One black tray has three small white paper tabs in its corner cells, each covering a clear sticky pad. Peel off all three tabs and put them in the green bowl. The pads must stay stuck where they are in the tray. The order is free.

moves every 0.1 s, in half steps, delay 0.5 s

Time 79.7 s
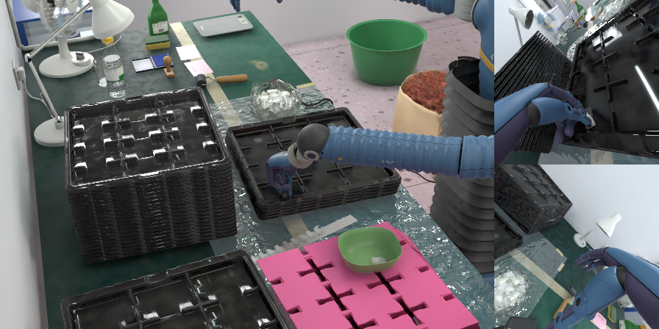C534 R493708770500600500404500471116t515473639i523611642m506611642r489612637e564719871 L505778614496600504573505431000t523463643i523443642m505476601r492479590e641724564

Lt497489499i500496501
Lt496490499i500501500
Lt495494499
Li499507499
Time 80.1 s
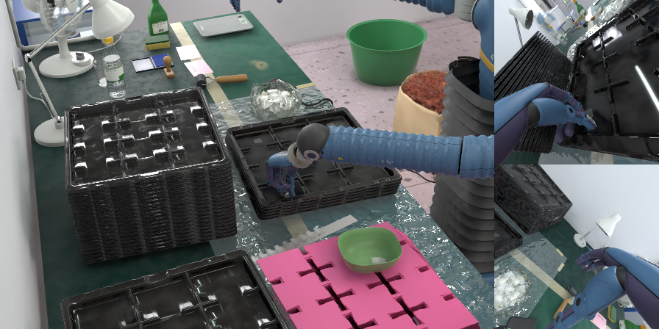C534 R493708770500600500404500471116t515473639i523611642m506611642r489612637e564719871 L505778614496600504573505431000t525474645i523445641m505476601r492479590e641724564

Lt500499500i498508499
Lt505500500i498508499
Lt509501500i499504499
Li500498500
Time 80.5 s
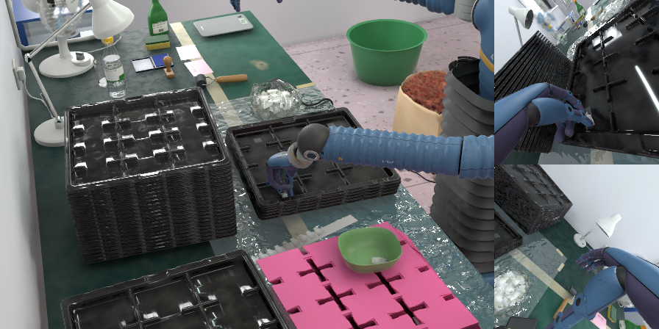C534 R493708770500600500404500471116t515473639i523611642m506611642r489612637e564719871 L506778614496600504573505431000t522464644i524439642m505476601r492479590e641724564

Li502493501
Lt499500500i502493501
Lt494499500i501497501
Lt490499500
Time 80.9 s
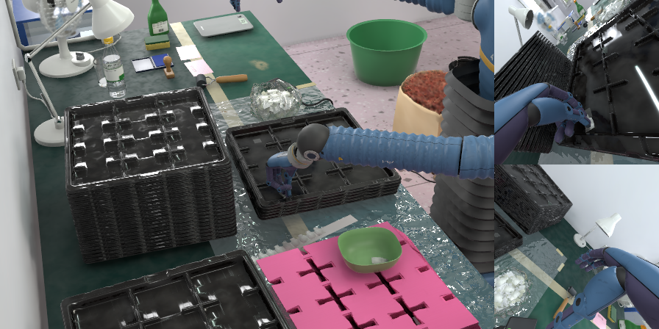C534 R493708770500600500404500471116t515473639i523611642m506611642r489612637e564719871 L505778614496600504573505431000t523463643i522447642m505476601r492479590e641724564

Lt489498500
hold
Lt501500500
L502492499t508501500
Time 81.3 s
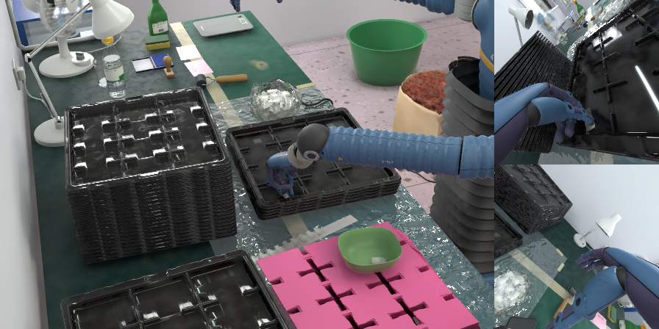C534 R493708770500600500404500471116t515473639i523611642m506611642r489612637e564719871 L505778614496600504573505431000t528463643i523441642m505476601r492479590e641724564

L503486501499500498500t514502500
L503474501496500495500t508501500
L502466499492500492500t501500500
L504462498489500490500t496500500
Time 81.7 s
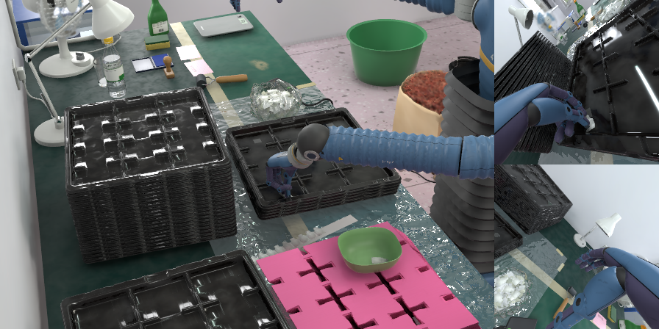C534 R493708770500600500404500471116t515473639i523611642m506611642r489612637e564719871 L505778614496600504573505431000t517461643i523442643m505476601r492479590e641724564

L505466498489500490500t496500500
L504474498
L502488499498498496500
hold
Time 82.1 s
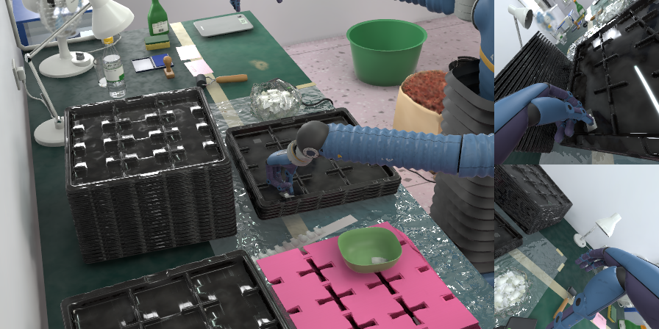C534 R493708770500600500404500471116t515473639i523611642m506611642r489612637e564719871 L506775614498600502573502431000t529463643i523442643m505476601r492479590e640721565

hold
Lt496510501i500491500
Lt497525501i499491499
Lt499525500i500490499
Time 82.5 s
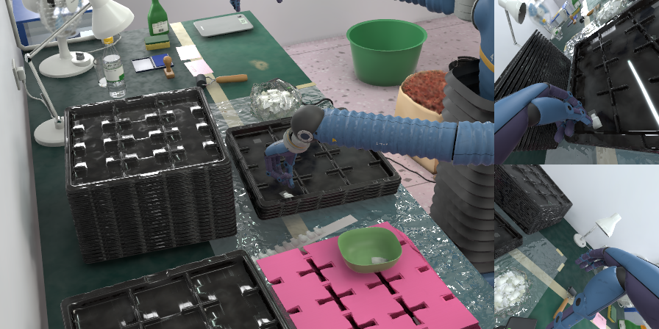C534 R493708770500600500404500470116t515473639i523611642m506611642r489612637e564719871 L506770613504600496573494431000t524463643i523442643m505476601r492479590e638717567

Lt500525499i500493500
Lt499523497
hold
hold
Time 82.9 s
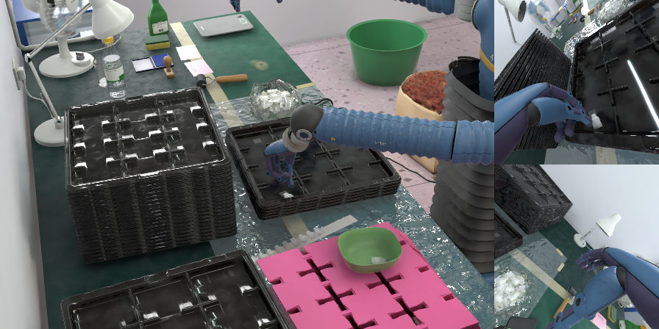C534 R493708770500600500404500471116t515473639i523611642m506611642r489612637e564719871 L506770613505600496573494432000t522468644i523437643m505476601r492479590e638717567

hold
hold
hold
Lt502506502
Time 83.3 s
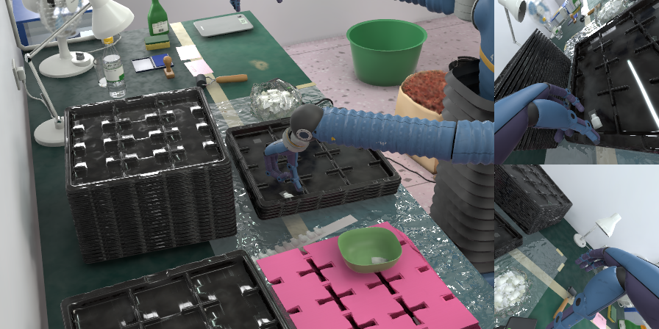C534 R493708770500600500404500471116t515473639i523611642m506611642r489612637e564719871 L506770613505600496573494432033t521500643i523428642m505476601r492479590e638717567

Lt503507502
Lt502508500
Lt500514497
Lt498516495
hold
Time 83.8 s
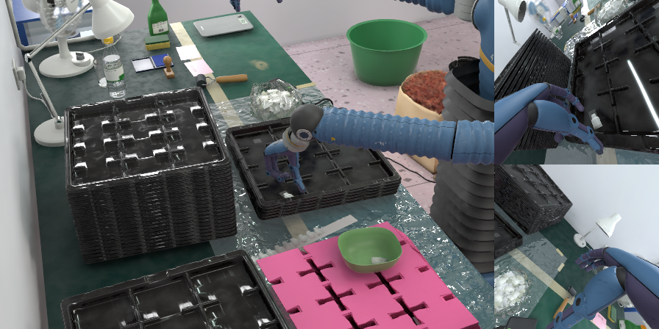C534 R493708770500600500404500471116t515473639i523611642m506611642r489612637e564719871 L506770613505600496573494432040t521507643i523428642m505476601r492479590e638717567

hold
Lt500502499
hold
hold
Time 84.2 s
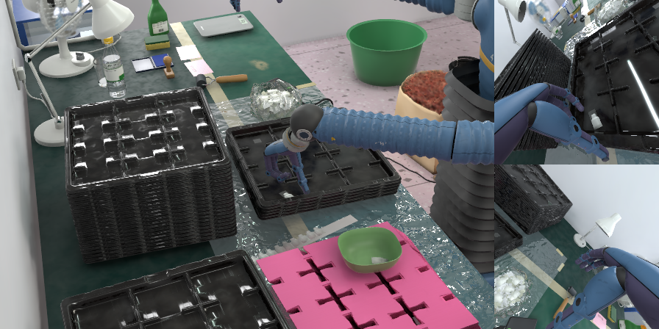C534 R493708770500600500404500471116t515473639i523611642m506611642r489612637e564719871 L506770613505600496573494432054t522521641i523428642m505476601r492479590e638717567

hold
L503504503500512500500
L507512506498522501500e483512510
L505516502497524499500
L502514495497522497500
R504496500 L504520494499514498500
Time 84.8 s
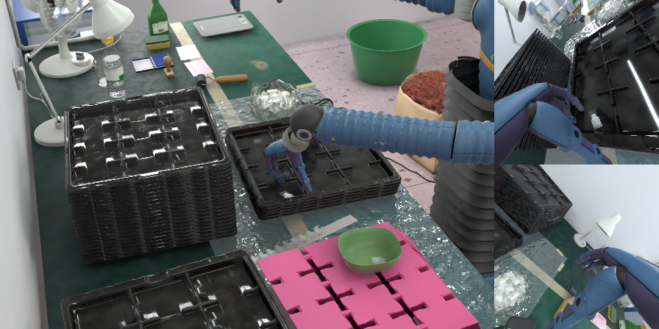C534 R493708770500600500404500471116t515473639i523611642m506611642r489612637e564719871 L506770613505600496573494432061t521528638i523428642m505476601r492479590e638717567

L505522496
L505518496
L502510499
L504504498
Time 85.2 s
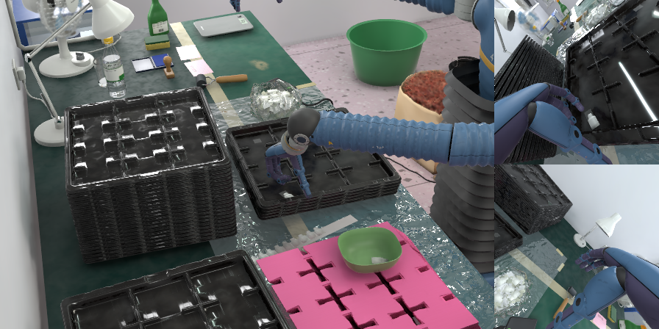C534 R493708770500600500404500471116t515473639i523611642m506611642r489612637e564719871 L507773613505600493561492421061t521528638i523428642m505476601r492479590e635719568

hold
R502496499 L505498496
L505498496
L507498495i500499499
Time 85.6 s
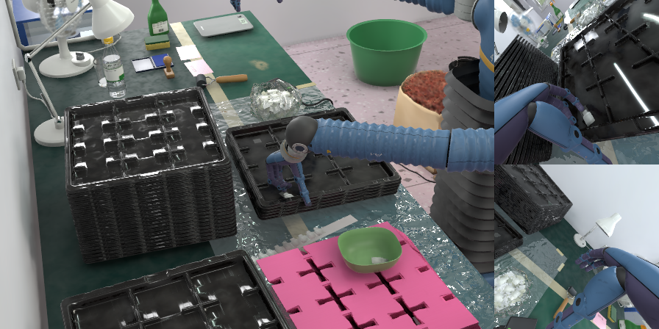C534 R493708770500600500404500471116t515473639i523611642m506611642r489612637e564719871 L507778612505600494559492420061t521528638i523428642m505476601r492479590e635722568

L505498498497500499500
L504492500493500494500i500500499
L502486504487500490500i500501500
L502482504484500488500i500501501e465470524
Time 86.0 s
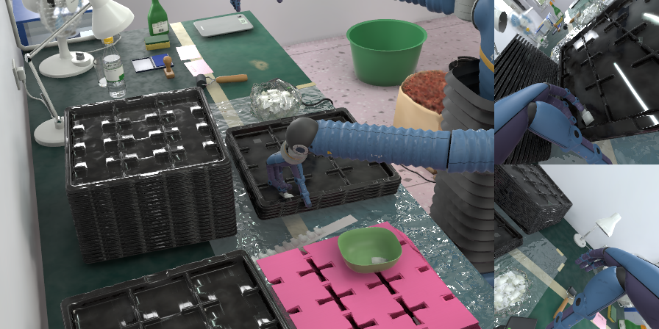C534 R493708770500600500404500471116t515473639i523611642m506611642r489612637e564719871 L507778612505600494559492420061t521528638i523428642m505476601r492479590e636722568

L502482505481500487500
L503484503484500488500
L505484502487500490500
L507486497490500493500
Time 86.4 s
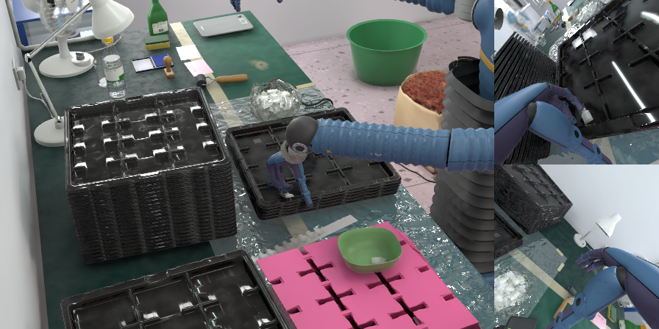C534 R493708770500600500404500471116t515473639i523611642m506611642r489612637e564719871 L508777612508599489559486420061t521528638i523427641m505476601r492479590e634720569

L507488497494500496500
L505492498497500497500
Li500499499
hold
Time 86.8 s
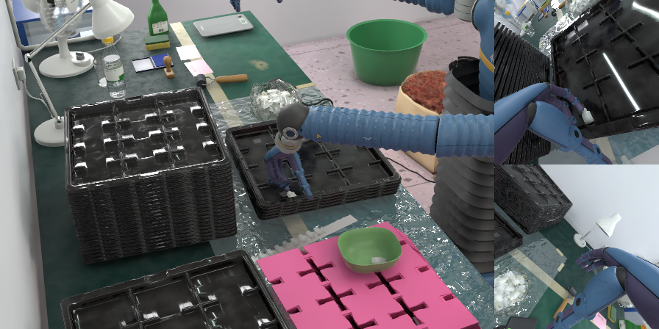C534 R493708770500600500404500470116t515473639i523611642m506611642r489612637e564719871 L509774612517596478557472423061t521528638i523428642m505476601r492479590e630714573

hold
L502496499
Li500501501
hold
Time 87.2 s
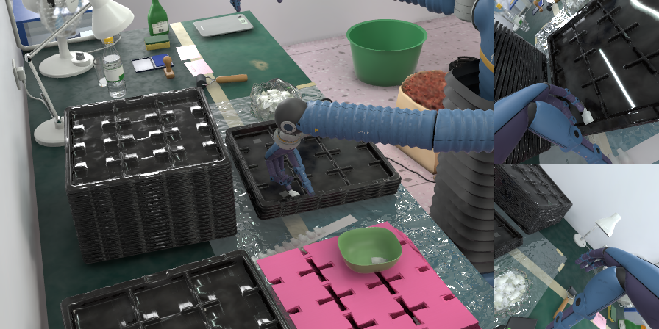C534 R493708770500600500404500471116t515473639i523611642m506611642r489612637e564719871 L510773611519595475556468424061t521528638i523428642m505476601r492479590e629713573

hold
hold
hold
hold
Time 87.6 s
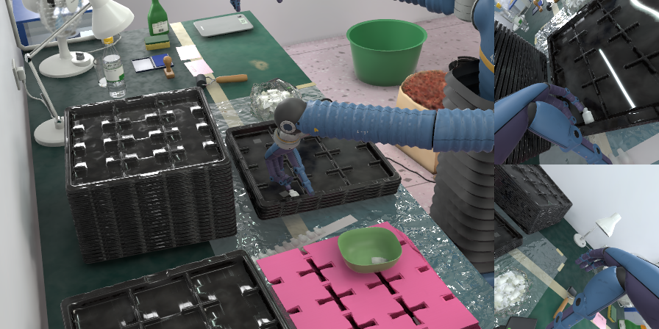C534 R493708770500600500404500471116t515473639i523611642m506611642r489612637e564719871 L510773611519595475556468424061t521528638i523427642m505476601r492479590e629713573

hold
hold
hold
hold
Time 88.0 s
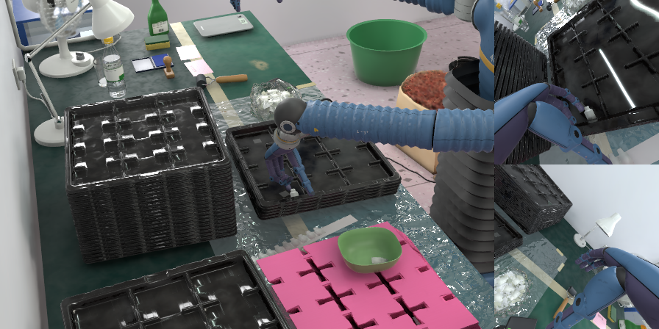C534 R493708770500600500404500471116t515473639i523611642m506611642r489612637e564719871 L510773611519595475556468424061t521528638i523428642m505476601r492479590e629713573

hold
hold
hold
hold
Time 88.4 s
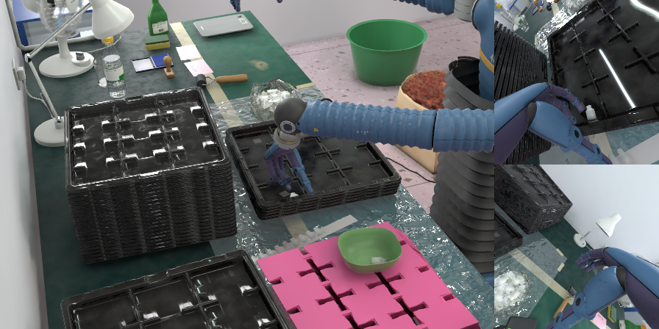C534 R493708770500600500404500471116t515473639i523611642m506611642r489612637e564719871 L510773611519595475556468424061t521528638i523428642m505476601r492479590e629713573

L504498500506512504500
L505500502512524508500
L504502500517528508500
L504502500517526508500e497526499
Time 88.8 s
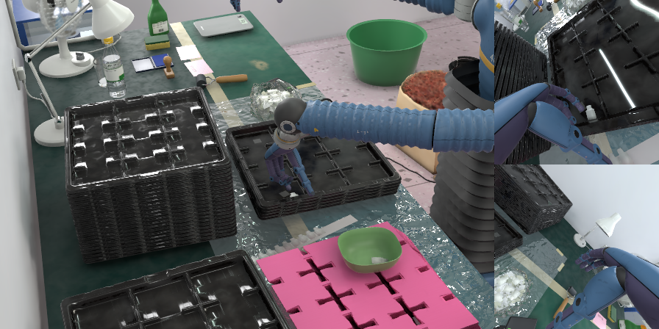C534 R493708770500600500404500471116t515473639i523611642m506611642r489612637e564719871 L510773611519595475556468424061t521528638i523428642m505476601r492479590e629713573

L504506498516526506500
L502506499516528506500
L503508501514526507500
L503508501511522506500
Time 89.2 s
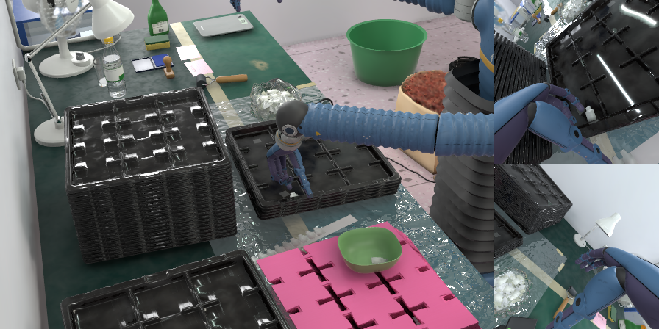C534 R493708770500600500404500471116t515473639i523611642m506611642r489612637e564719871 L510773612512597479547476415061t521528638i523428642m505476601r492479590e630716572

L502504499508512503500
hold
hold
hold
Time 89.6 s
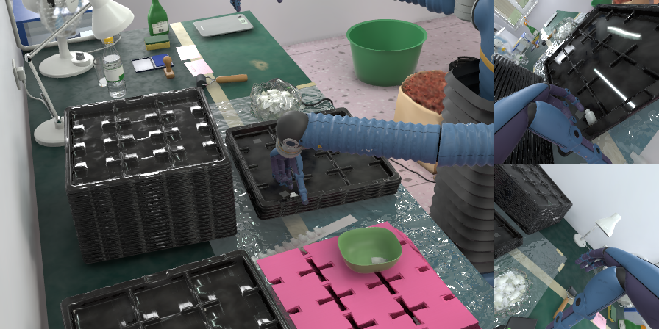C534 R493708770500600500404500471116t515473639i523611642m506611642r489612637e564719871 L509776612504599489530488405061t521528638i523428642m505476601r492479590e631722571

hold
hold
hold
L504502500
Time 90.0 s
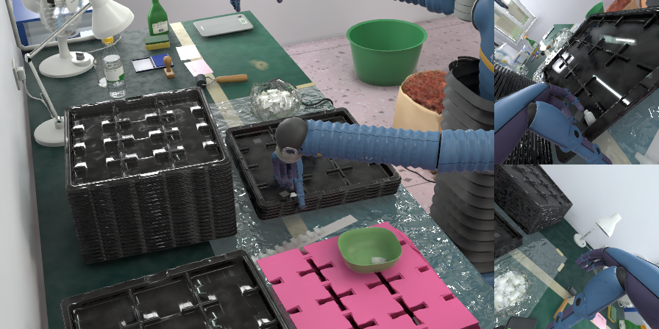C534 R493708770500600500404500471116t515473639i523611642m506611642r489612637e564719871 L509776613502600492525492403061t521528638i523428642m505476601r492479590e631724572

L504506500
L504506498
L502502499
hold
L504500498i500499500
L505500496
L504498494i500498500
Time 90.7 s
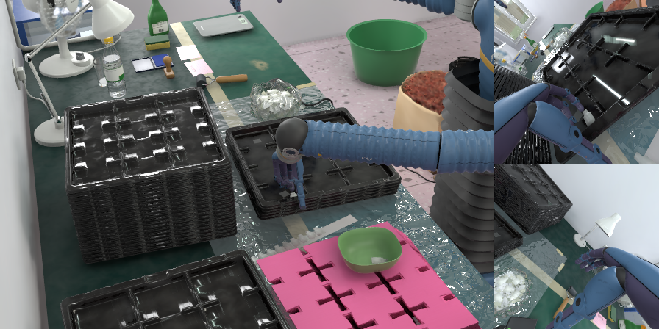C534 R493708770500600500404500471116t515473639i523611642m506611642r489612637e564719871 L509778613502600492525492403061t521528638i523428642m505476601r492479590e631724571

L504498494
L502498495498500501500
L502492499491500500500i500502500
L501486502483500497500i500504500e482474514
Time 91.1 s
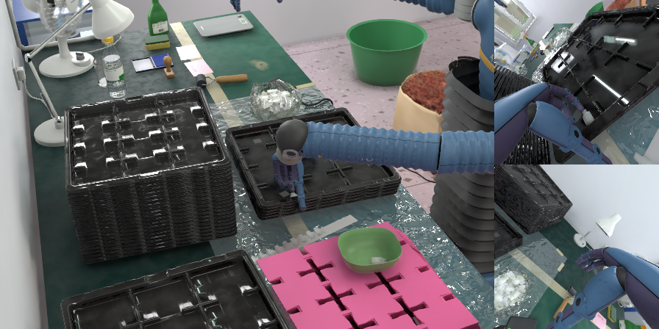C534 R493708770500600500404500471116t515473639i523611642m506611642r489612637e564719871 L510778612502600492525492403061t521528638i523428642m505476601r492479590e631725571

L502482504478500494500
L502478504478500494500i500501500
L502482504481500496500i500499500
L503482501485500496500i500498500
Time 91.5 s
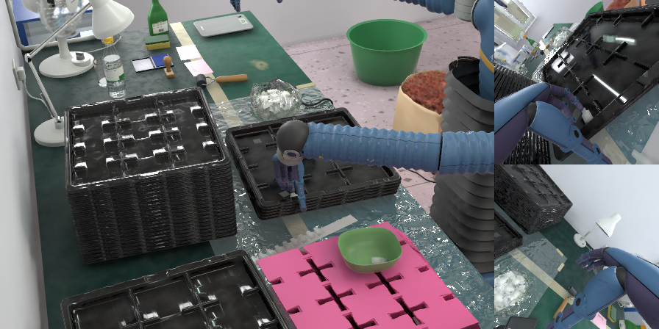C534 R493708770500600500404500471116t515473639i523611642m506611642r489612637e564719871 L510778611502599490525490404062t521528638i523426642m505476601r492479590e631724571

L503484497488500497500
L502486495
L503490497497500499500
L504494498
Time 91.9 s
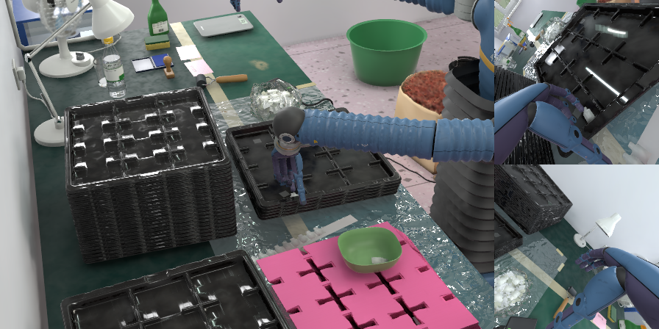C534 R493708770500600500404500471116t515473639i523611642m506611642r489612637e564719871 L510775611506597475524474406060t521528638i523429642m505476601r492479590e628717574

hold
hold
hold
hold
